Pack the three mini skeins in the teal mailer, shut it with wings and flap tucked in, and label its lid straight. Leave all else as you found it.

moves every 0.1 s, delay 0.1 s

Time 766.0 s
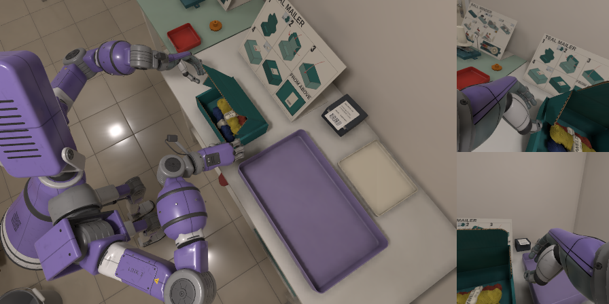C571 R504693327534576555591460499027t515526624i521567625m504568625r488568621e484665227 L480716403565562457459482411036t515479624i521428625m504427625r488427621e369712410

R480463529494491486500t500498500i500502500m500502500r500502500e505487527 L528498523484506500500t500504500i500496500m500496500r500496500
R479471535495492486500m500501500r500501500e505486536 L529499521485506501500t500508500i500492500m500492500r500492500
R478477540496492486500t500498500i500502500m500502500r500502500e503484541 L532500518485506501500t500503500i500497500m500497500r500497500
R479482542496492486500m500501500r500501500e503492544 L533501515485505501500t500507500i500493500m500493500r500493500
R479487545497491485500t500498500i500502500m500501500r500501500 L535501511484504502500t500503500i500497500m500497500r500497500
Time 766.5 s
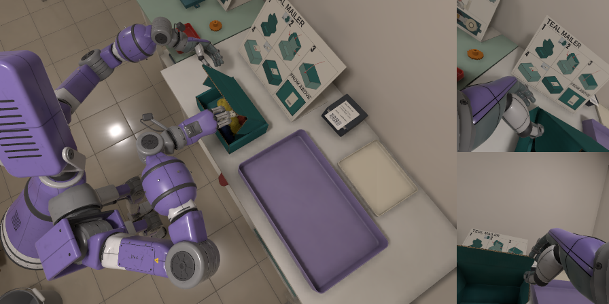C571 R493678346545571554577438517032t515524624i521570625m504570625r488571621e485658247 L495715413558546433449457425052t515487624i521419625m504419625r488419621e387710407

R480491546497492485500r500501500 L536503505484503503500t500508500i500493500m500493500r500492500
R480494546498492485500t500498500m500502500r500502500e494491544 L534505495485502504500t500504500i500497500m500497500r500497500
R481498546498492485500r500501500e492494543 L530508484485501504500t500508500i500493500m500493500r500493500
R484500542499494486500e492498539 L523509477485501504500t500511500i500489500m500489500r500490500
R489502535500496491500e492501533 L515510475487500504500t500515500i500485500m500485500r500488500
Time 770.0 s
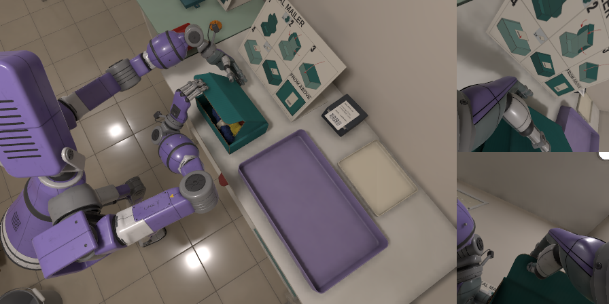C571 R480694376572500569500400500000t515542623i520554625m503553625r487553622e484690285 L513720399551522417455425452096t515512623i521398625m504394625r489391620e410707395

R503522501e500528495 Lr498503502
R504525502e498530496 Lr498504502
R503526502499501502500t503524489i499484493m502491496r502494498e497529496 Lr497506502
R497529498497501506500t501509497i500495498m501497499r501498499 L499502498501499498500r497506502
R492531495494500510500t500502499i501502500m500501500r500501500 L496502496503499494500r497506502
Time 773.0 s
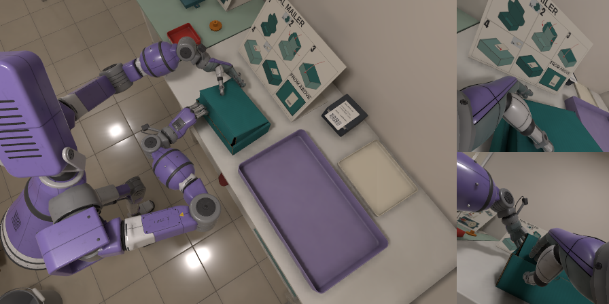C571 R474729368545569556558429540033t515523624i521571625m504572626r487571621e486708273 L509728394542545422429463440096t518516622i521397625m504394625r487394622e400717398

R498495492 L503516500506502503500
L501513500504501500500t493493502
R500500500 L500511500504500497500t494492502
L499507500504500496500t496492502
R500500500 L499504500502500497500t497492502
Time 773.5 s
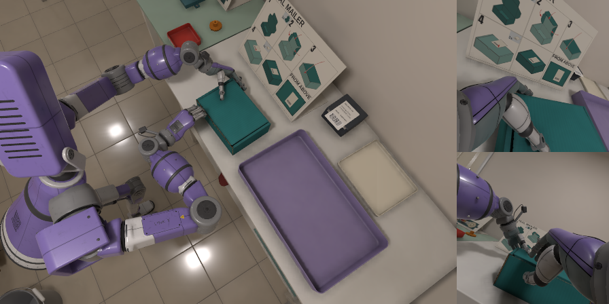C571 R473728366545569556558429540032t515523624i521571625m504570625r487571621e487707271 L509734394541551425427468439096t513514622i521397625m504394625r487394622e400719397

hold
hold
Lt498493502
hold
hold
Lt498494502
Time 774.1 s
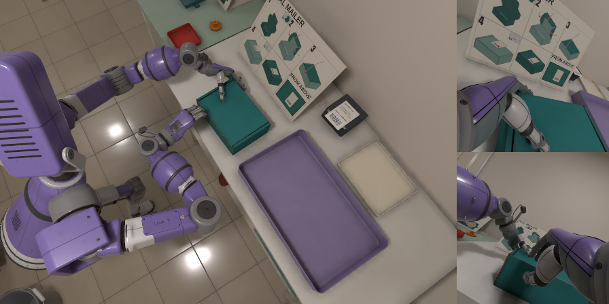C571 R473728366545569556558429540032t515523624i521571625m504570625r487571621e487707271 L509734394541551424427469439096t514512623i521397625m504394625r487394622e400719397

R503499499499500501500 L500500501
R513494495497501502500 L500494501
R524489491495502502500t500501500m500499500e507483483 L501486502502500498500t499495501
R535484489494502503500t500505499i500497499m500498499e508477477 L503478505507501495500t500499500
R542478490494502503500t499500500i500501500m500499500r500499500e508473474 L501472507512503492500t502497500i500503500m500504500r500503500
R544478490496501502500t500506499i500497500m500498500e506477472 L496469506514504490500t502495500i500508500m500509500r500509500
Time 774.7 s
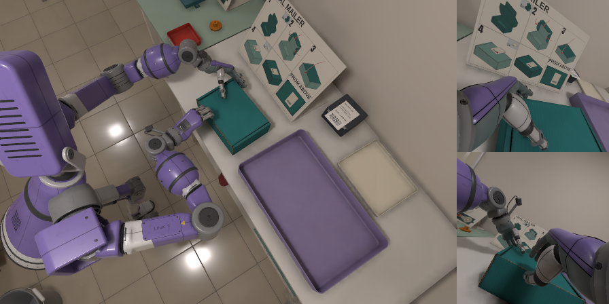C571 R485723362544575550562435544029t515526624i521569625m504569625r487571621e490699262 L510728395543554428425477438096t513507624i521397625m504394625r487394622e399716399

R546477491498501501500t500500501i500499501m500499501r500498500e504480472 L489466503516505490500t501492500i500509500m500512500r500511500
R546479490t500504500i500498500m500499500r500499500e502484473 L479470499516506491500t501489500i500507499m500512500r500511499
R547479489501499499500t500498501r500499500e501487470 L471474496516508491500t500489500i500508499m500512500r500511500
R547480488504498498500t500499500r500499500e499492470 L465478494515509492500t500488500i500511500m500512500r500511500
R545481487506497498500t500499500i500499500m500499500 L464479493514510494500t500494500i500504500m500505500r500505500
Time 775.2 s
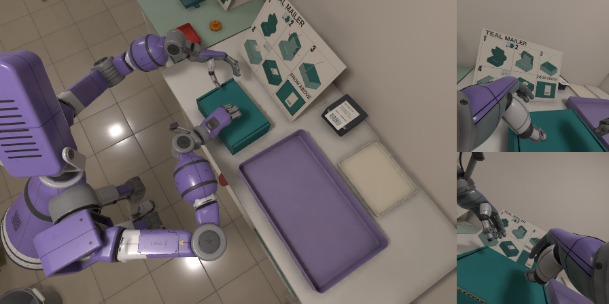C571 R510712357544576548562436545026t515527624i521568625m504568625r487569621e491691247 L500713396546566440417508445065t515492624i521412625m504412625r488411622e387714405

R545482486508497497500r500499500 L462479493514511495500t500496500i500505500m500505500r500505500
R542484486509497496500 L463481493513512495500t500497500i500505500m500505500r500505500
R534487488508497495500 L467484494511512497500r500505500
R525491491507497496500 L474487496508510498500t500497500i500505500m500505500r500505500
R512497496 L486493498503506499500t500497500i500505500m500505500r500505500
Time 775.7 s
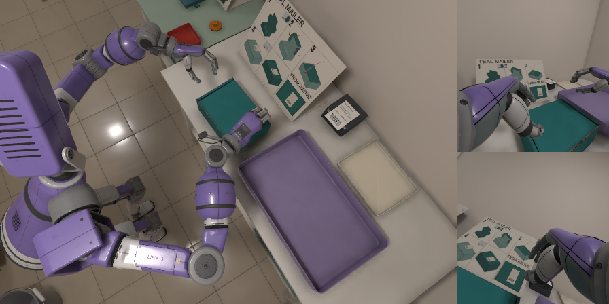C571 R531703351545566561555426539025t515527624i521567625m504567625r487568621e489693237 L481703392541576449410526466050t515485625i521421626m504421625r488420622e373710410

R504499499 Lt500496500i500505500m500505500r500505500
Lt500496500i500506500m500505500r500505500
Lt500496500i500506500m500505500r500505500
Lt500496500i500506500m500505500r500505500
Lt500496500i500506500m500505500r500505500
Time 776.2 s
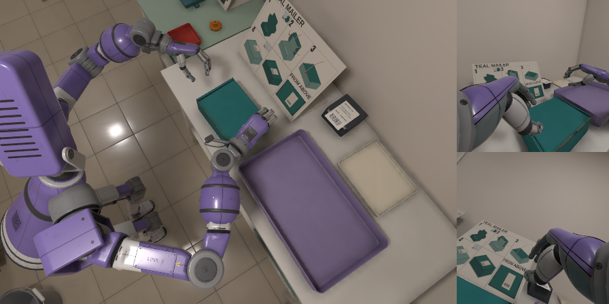C571 R533702351545564562554425538025t515527624i521567625m504567625r487568621e489693236 L479702392540576449409527469035t515480625i521430626m504429625r488428622e373710410

R499501500 Lt500495500i500506500m500505500r500505500
Lt500495500i500506500m500505500r500505500
Lt500495500i500506500m500505500r500505500
L500499500t500495500i500506500m500505500r500505500
Lt500495500i500506500m500505500r500506500
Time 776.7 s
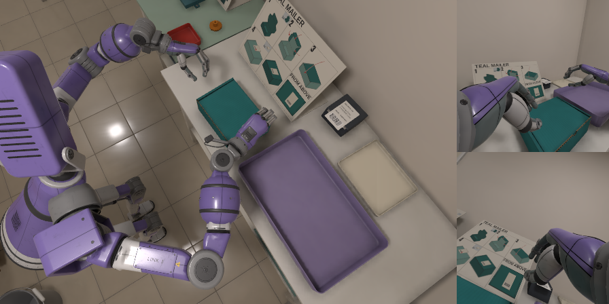C571 R532702351545564562554425538025t515527624i521567625m504567625r487568621e489693236 L479702392540576449409527469020t515473625i521439626m504437625r488436622e373710410

Lt500495500i500506500m500505500r500506500
Lt500495500i500507500m500506500r500506500
Lt500494500m500506500r500506500
Lt500494500i500504499m500506500r500506500
Lt500494500m500505500r500505500 B502497500
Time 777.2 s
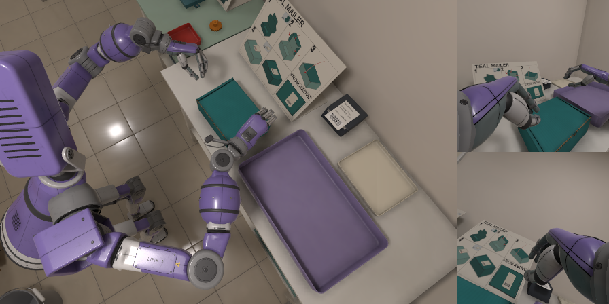C571 R532702351545564562554425538025t515527624i521567625m504567625r487568621e489693236 L479702392540576449409527469003t515465625i521448626m504446626r488445622e373710410

Lt500494500 B505492500
Lt500497499i500501499m500501499 B508486500
Lt501487495i499507497m500504498 B511482500
Lt503475489i498515494m501507496 B514477500
B517473500
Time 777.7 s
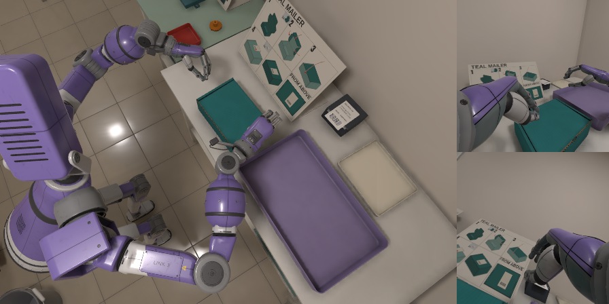C571 R539702347545564562554425538025t515527624i521567625m504567625r487568621e497693232 L485702389540576449409527469000t515458624i521449625m504451625r488449622e381710406

Lt502487495i501510496m500503499 B519470500
Lt502497498i504505498m499500500 B521467500
Lt501500499i503502499m500499500 B522464500
Lm500499500 B523463500
B524463500
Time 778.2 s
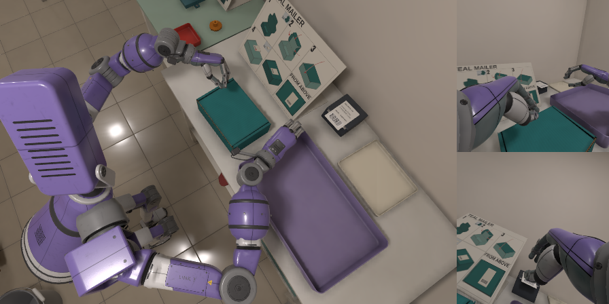C571 R557702338545564562554425538025t515527624i521567625m504567625r487568621e516693222 L504702379540576449409527469000t514459623i521449625m504451625r488449622e400710396

B524463500
B523464500
B522465500
B520468500
B518470500
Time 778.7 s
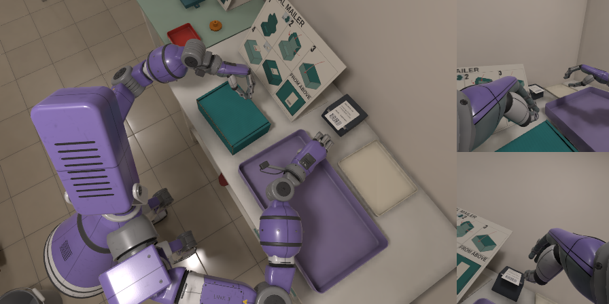C571 R578702328545564562555425538025t515527624i521567625m504567625r487568621e536693212 L524702369540576449409527469000t514459623i521449625m504450625r488449622e420710386

B516474500
B513479500
Li500503499 B511483500
B508488500
B504493500
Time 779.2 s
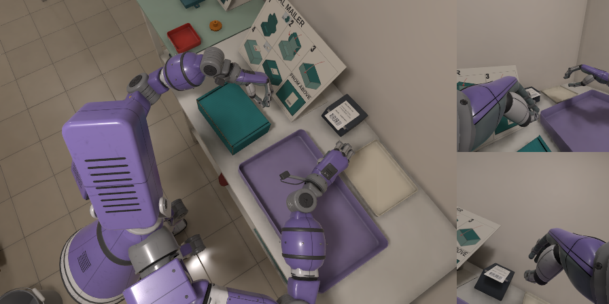C571 R590702321545564562554425538025t515527624i521567625m504567625r487568621e548693207 L537702363540576449409527469000t514459623i521449625m504450625r488449622e431710380

hold
hold
hold
hold
hold
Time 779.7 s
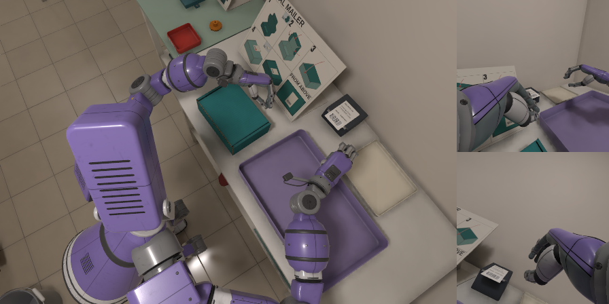C571 R591702321545564562554425538025t515527624i521567625m504567625r487568621e548693206 L538702362540576449409527469000t514459623i521449625m504450625r488449622e432710380

Lt501497499
hold
hold
R502508510503504497500 L491504509505503497500
R504518521505508495500 L482509518510506494500
R506526533506509494500 L476512525513508493500t501497500
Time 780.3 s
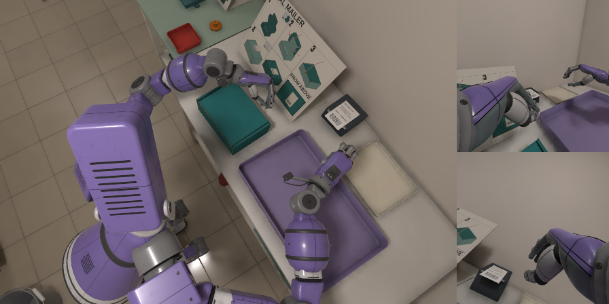C571 R592704323549561562554423534025t515527624i521567625m504567625r487568621e548698212 L535703364540578451409531473000t515459623i521449625m504450625r488449622e427711380

R508529539506508493500e497533547 L475513526513509492500
R510531541505504495500e495527548 L474513526514509492500
R511530542503500497500e493519546 L473514526515509492500m500501500
R512527540500494500500 L474514525514509492500
R513526539498490503500 L474515526514509492500
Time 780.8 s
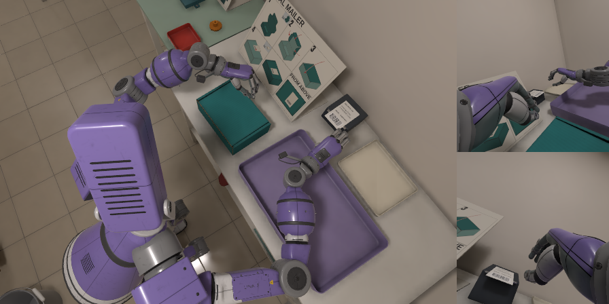C571 R597719344557552563550417524025t515527624i521567625m504567625r487568621e546711235 L522710379545582465412548498000t515459624i521449625m504451625r488449622e412713379

R512522532497489505500 L474516525515509492500
R510518523497490505500 L475517525515509492500
R506509511498494503500 L478519521513508493500
R502503503 L484517515510507494500
L491511508507504497500
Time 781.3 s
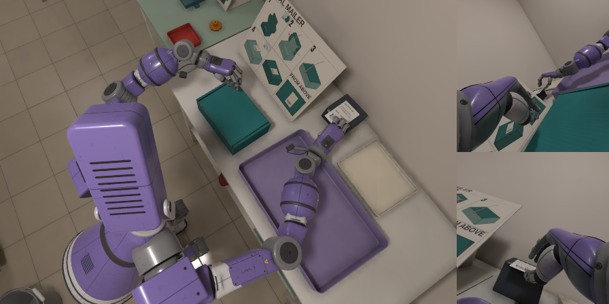C571 R601728357544559568551421535025t515527624i521567625m504567625r487568621e543711245 L509719391553582478421557524000t515459624i521449625m504451625r488449622e405717376

L497504503
hold
hold
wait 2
R501500499
hold
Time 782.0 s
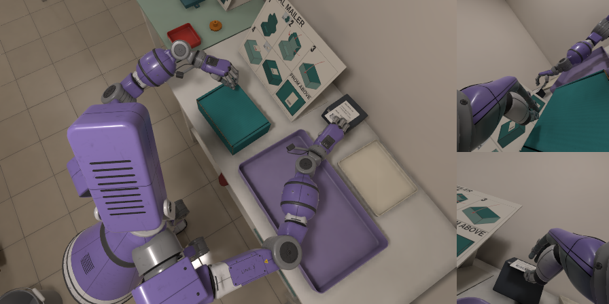C571 R601728357544559568551421535025t515527624i521567625m504567625r487568621e543711245 L508720393554582481423557528000t515459624i521449625m504451625r488449622e405717376

R501500500
hold
hold
R503505505t500502500i500498500m500497500r500498500
R506511510i500499500m500499500r500494500
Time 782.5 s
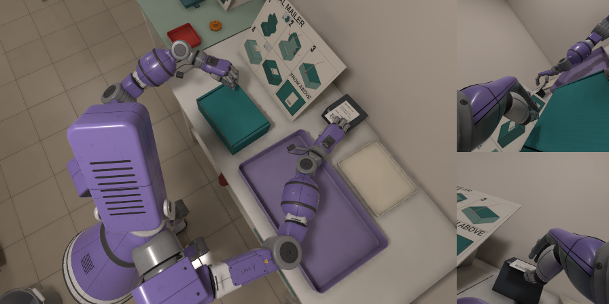C571 R602729357544558568551421535024t515527624i521566625m504566625r487567621e542712246 L508720393554582481423557528000t515459624i521449625m504451625r488449622e405717376

R506512510t500508498i500496499m500498499
R504507506t500504500i500496500m500496500r500497500
R502504503r500495500
R501502502t500501501i500497501m500496501
Rt500503500i500496500m500495500r500495500
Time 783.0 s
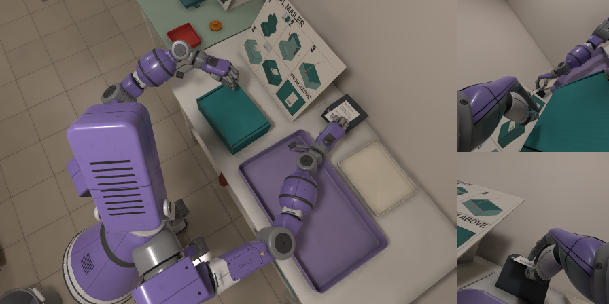C571 R604733361543559568551421535014t515532624i521561625m504561625r487559621e539715252 L508720393554582481423557528000t515459624i521449625m504451625r488449622e405717376

Rt500504500i500495500m500495500r500495500
Rt500504500i500495500m500494500r501500500
Rt500504500i500495500m500495500r500501500
R501501500t500499500i500495500m500499499
R501500500t500503499m500497499r500499500 Lt500498499
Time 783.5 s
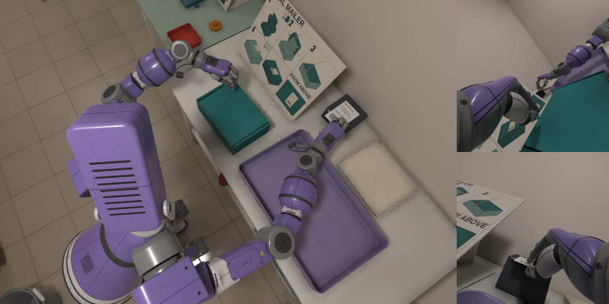C571 R604732361544558568550421535006t515534625i521554626m504556626r487558622e539715252 L508720393554582481423557528000t515459624i521449625m504451625r488449622e405717376

R501498500t501509497i500497498m500496498r500498499
R501496500t501516495i500495497m501494498r500497499
R501495500t501518494i499494497m501493497
R501490500t500514495i499492496m501493496
R501483500t500512496i499491496m500493497r501498499
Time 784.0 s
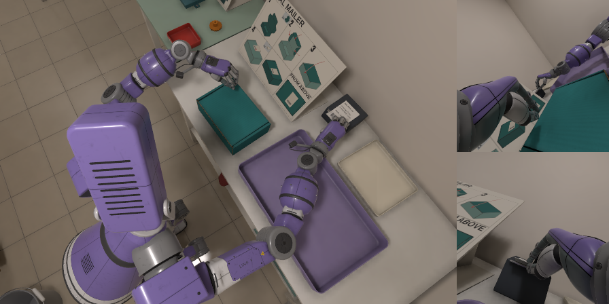C571 R604729361544558568551421535000t516541623i521553625m505554625r487556621e540713252 L508721393554582481423557528000t515459624i521449625m504451625r488449622e405717376

R502474501e508479498
R503467502m500495498e508473500 Lt501497499
R504464504e506471501
R501465503r500501500
R490471498
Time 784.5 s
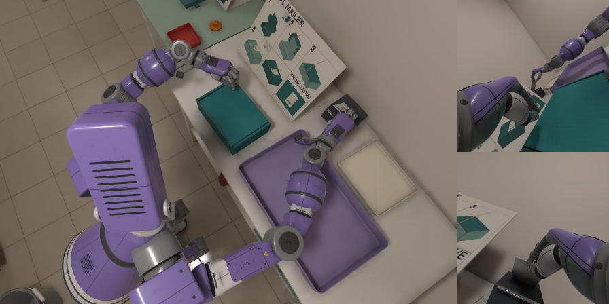C571 R605713362544558568551421535000t515542623i521552624m504553625r488554620e544700252 L508721393554582481423557528000t515459624i521449625m504451625r488449622e405717376

R478479492
R466489486e510490472
R457495483e509493471
R452499481e507496472
R452499481
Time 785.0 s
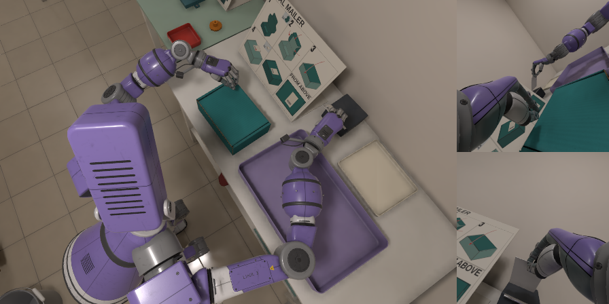C571 R587707355544558568551421535000t515542623i521552624m504553625r488555620e548695238 L508721393554582481423557528000t515459624i521449625m504451625r488449622e405717376

R451499481
R451499484e501503487
R451500488e500502495
R452500494e500500502
R452501500e498502513
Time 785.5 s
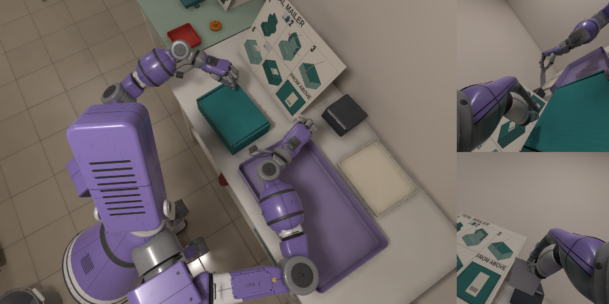C571 R561707347544559568551421535000t515542623i521552624m504553625r488555620e549696232 L508721393554582481423557528000t515459624i521449625m504451625r488449622e405717376

R451500505500501500500e496504523
R451500512e493506533
R450501517500501500500e490506540
R452500520500501500500e486505544
R453501521500502500500e482504546 L500500500
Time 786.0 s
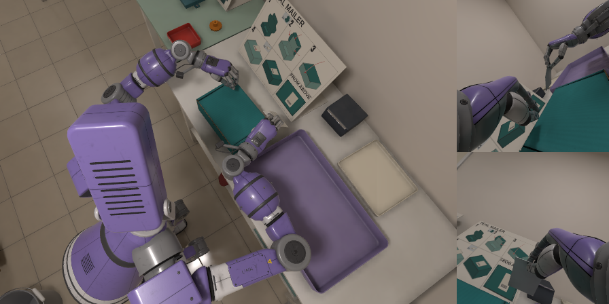C571 R535707353545559568551421534000t515542623i521552624m504553625r488555620e545699249 L508721393554582481423557528000t515459624i521449625m504451625r488449622e405717376

R452501522e478504547
R451502522500501500500e474506546
R454507520500501500500e473510540
R459512516500501500500e471524532
R464521512e470538522
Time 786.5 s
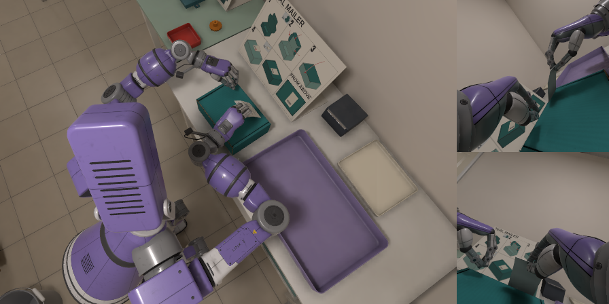C571 R511710363547559566552421533000t515542623i521552624m504553625r488555620e531704271 L508721393554582481423557528000t515459624i521449625m504451625r488449622e405717376

R471528508e472543512
R479528504e478538504
R487524501e484531498
R493520499e488526494
R496518498e490523493
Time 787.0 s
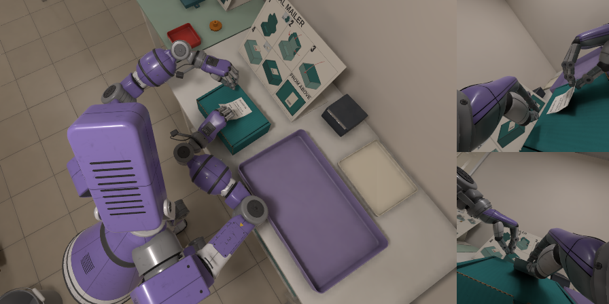C571 R500723365547559566552421533000t515542623i521552624m504553625r488555620e520723273 L508720393554582481423557528000t515459624i521449625m504451625r488449622e405717376

R499511499e495514495
Re498505498
hold
hold
R500500499500498500500 L508504487
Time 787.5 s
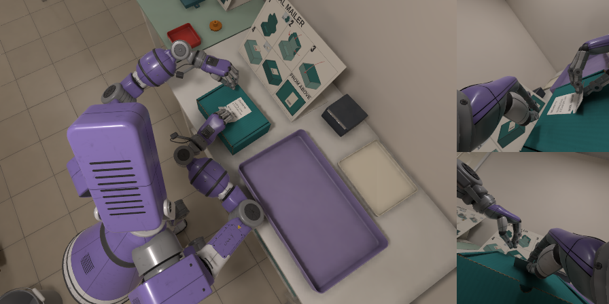C571 R500726365547559566552421533000t515542623i521552624m504553625r488555620e519727272 L508721393554582481423557528000t515459624i521449625m504451625r488449622e405717376

R500500499500497500500 L517506473e502504499
R501500499500497500500 L520508467e503504499
R501500499500497500500 L518508471e504505499
L514510478e505507498
L510511483e504507498
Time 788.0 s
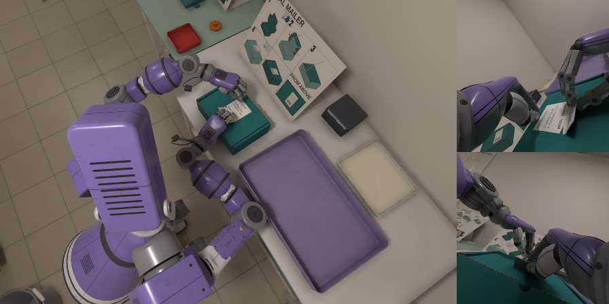C571 R500726364544559568550421535000t515542623i521552624m504552625r488555620e521727270 L517725379554582481423557528000t515459624i521449625m504451625r488449622e406720375

L506511491e502506497
Rt501510496i500490496m500497499 L502510497e500505497
L500507501e499503498
L500507501t501493498i499506498m501502499
Lt502481491i498515494m501506497
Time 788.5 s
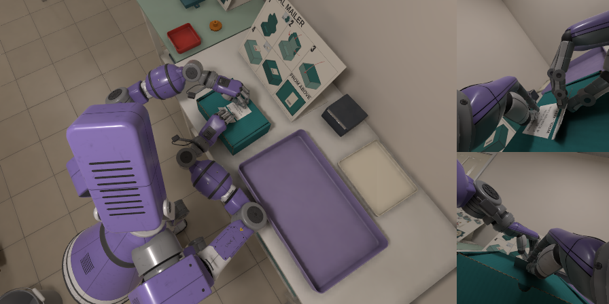C571 R500726364544559568550421535000t516541623i522552624m504552625r488555620e521727270 L518728377554582481423558528000t515456622i521447626m504451625r488449622e407722374

Lt504471483i498522489m501510494
Lt504471482
Lt504478488i499521491m501508496r500504500
Lt504483492i499517493m502506498
Lt504488495i499514494m502505498
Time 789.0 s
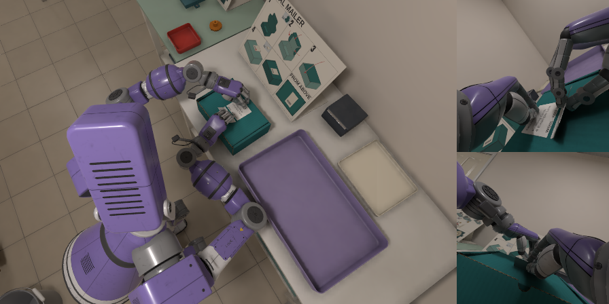C571 R500726364544559568551421535000t516541623i522552624m504552625r488555620e521727270 L518728377554582481423558528000t514453621i521449626m503452624r487452622e407722374

Lt503493498i499511496m501503499
Lt502497500i499508498m501501500
Lt502499501i499507498
Rt501508497i499493497m500499499 Lt501500500i498505498m501500499r500496500
Rt500503499i499498499 Lt501500500i498505498m500501499
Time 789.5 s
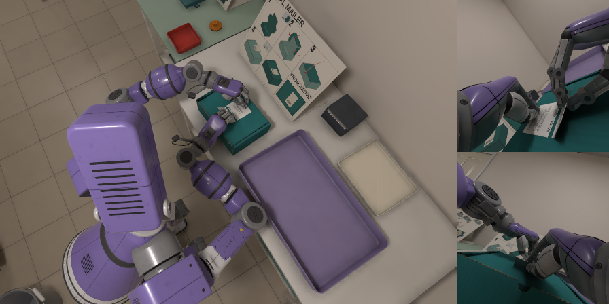C571 R500726364544559568550421535000t516541623i522552624m504552625r488555620e521727270 L518728377554582481423558528000t514453622i522447626m504450625r488452622e407722374

Rt500499500i500501500m500501500 Lt501497499i499507497
Rt500499500i500501500m500501500r500502500 Lt502495498i499509496m500503498
Rt500498500i501502500m500502500r500503500 Lt502494498i499510496
Rt501498500i500503500m500503500r500503500 Lt502493497i498510496m500504498
Rt501494500i500507500m500508500r500506500 L500503499t502496499i499509497m500503499
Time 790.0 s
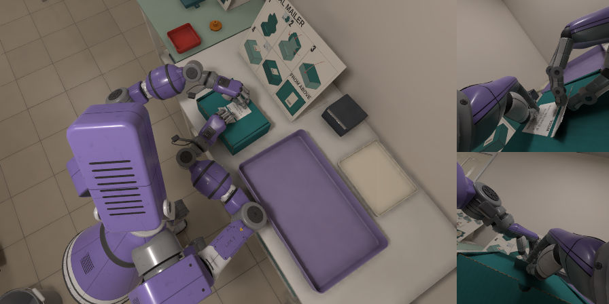C571 R500726364543558569550421535001t515538623i522554624m504554625r488558620e521727270 L518729377554582481423558528000t514452622i522447626m504450625r488449622e407722374

Rt501488501i500510501m500511501r500509501 Lt502498499m501504499r500502500
Rt500486501i500509501r499507501 Lt502500500m501503499r500504500
Rt500488501i499505501
Rt500492500i499502500
Li498506498m500501499r500497499
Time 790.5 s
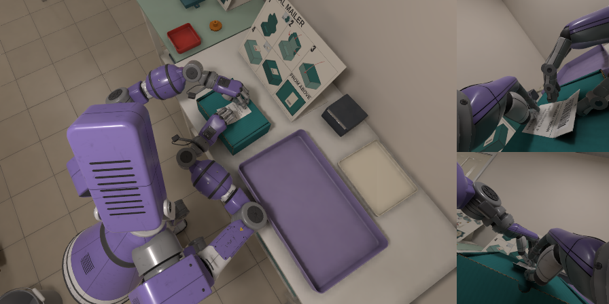C571 R500725364544558569550421535023t515527624i521565625m504565626r487566621e521726270 L518728377554582481423558528000t514453622i522448626m504450625r488453622e407722374

Rt500490501i500503500m500503500r500503500 Lt501497500i498507498m500502499
R498499498t500490501 Lt502496499i498508497r500497500
R498497497t500490501 Lt502495498i499510496
R498497497t500491501i500501500 Lt502496498
Lt502494498i499511496m501505498r500502500
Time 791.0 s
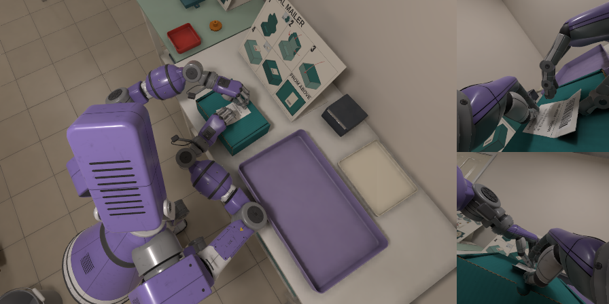C571 R500724363543558569550421535032t515521624i521568625m504568626r487569621e521726270 L518729376554582481423558528000t514453622i522447626m504450625r488449622e407722374

Lt501499500i499509497m500503499r500504500
Rt499497501
Rt499496500i500502500m500502499r500501500
R499500499
R499499498t499496500m500501500
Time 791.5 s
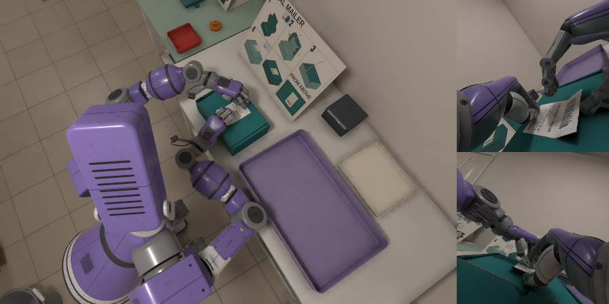C571 R499724363543559568550421535035t515520624i521570625m504570625r487570621e521726270 L518728376554582481423558528000t514453622i522447626m503450626r488453622e407722374

R498498497t499497500
R498497497t499499500
R498497496t500501500
R498497497t500505500
R499498498t500506500
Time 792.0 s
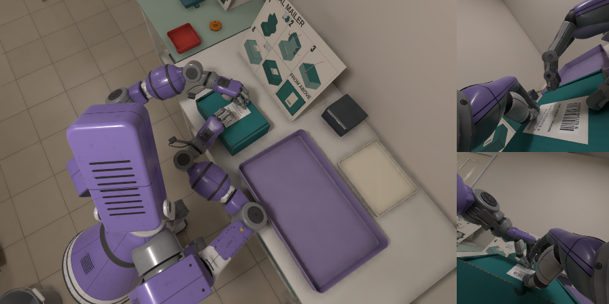C571 R498723361543559568550421535036t515519624i521570625m504570625r487570621e521726270 L518728376554582481423558528000t514453622i522447626m503450625r488453622e407722374

hold
Rt500502500
hold
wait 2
R498494492t500499500i500501500m500502500r500502500
R497486485t500497500i500503500m500503500r500503500
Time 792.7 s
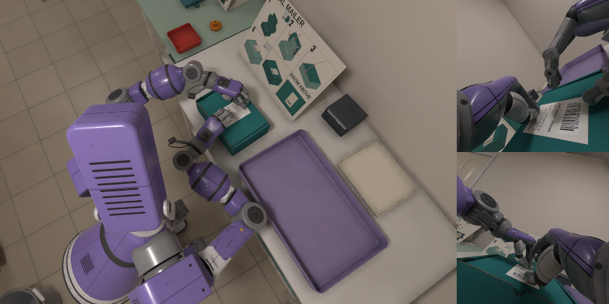C571 R498721360543559568550421535032t515523624i521570625m504570625r487571621e521726269 L518728376554582481423558528000t514453622i522447626m503450626r488453622e407722374

R502474487t500495500i500505500m500505500r500505500e508489501 L499502497
R509466491t500498500i500502500m500502500r500502500e511482502 L498500494500499501500
R518464486t500494500i500505500m500506500r500506500e516482494 L497495494i498506498m501501499r500496500
R524469477t500498500i500502500m500502500r500502500e521487483 L494491495500499500500t502497499i498507497
R529479467t500493500i500507500m500507500r500507500e525492471 L485492491t502495498m501502498
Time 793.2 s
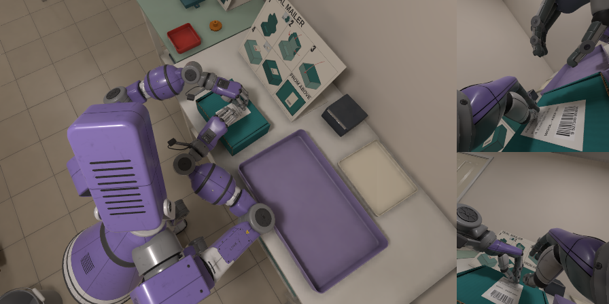C571 R504705351543559568550421535045t515517624i521576626m504577625r487577621e529720266 L517726374554582481423557527000t514454623i521448626m504450625r488450621e404720375

R528490461t500498500i500502500m500501500r500502500e525498461 L478499486t502493497i499509496
R528496457t500494500i500506500m500506500r500506500e523501454 L482507488t502492497m500503498
R526501457t500494500i500506500m500506500r500506500e520501451 L491512493t502492497i499510496
R523503462e516501453 L497510498t502495498i499509497
R519503469e511500460 L499505500t501502501i500504499m500501500
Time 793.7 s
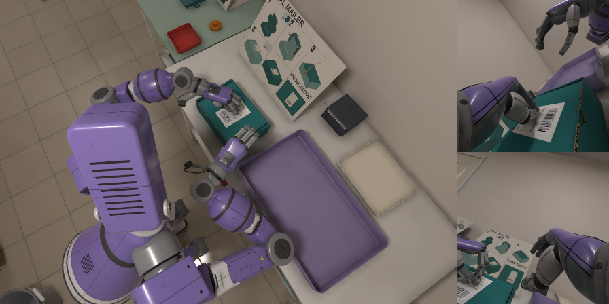C571 R518703330543558569550421535060t514509624i521585626m504585625r487585621e541719242 L510729370555582482423558527000t514453622i521447626m504450625r488449622e395718373

R511502482e505500476 Lt501503501i500505499m500502500r500502500
R504501494 Lt501500500i499509497m500503499r500504500
L500504500
hold
Lt502499500i499509497
L500502500
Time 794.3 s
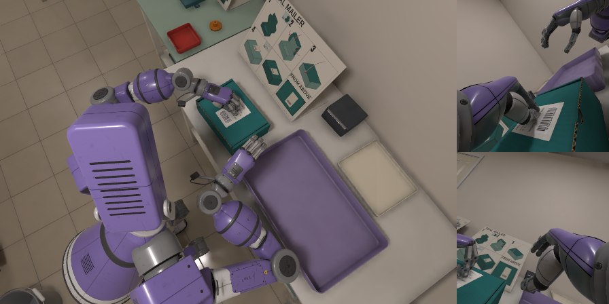C571 R521704325543558569550421535062t514509624i521585626m504585625r487586621e542719236 L510729370555582482423558527000t514453622i522447626m503450626r488453622e395718373

L498495499
L494490497i498506498m501502499r500496500
L486491491
L479497486t502494499i499506498
L483507488t502493498i499508497m500502499
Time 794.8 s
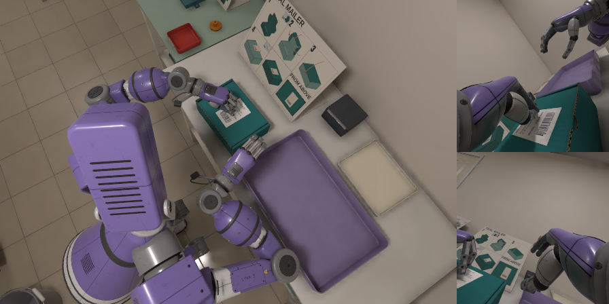C571 R521704325543558569550421535062t514509624i521585626m504585625r487586621e542719236 L504726366554582482423557527000t514455623i521448626m504451625r488450622e389714371

L490513494i499507497
L497511499t502496498i499507497m500502498
Lt502497499i499506498m500501499
L500504499t501503500i500505498m500501499
Lt501500500i499507498m500502499
Lt502499500i499509497m501504499r500504500
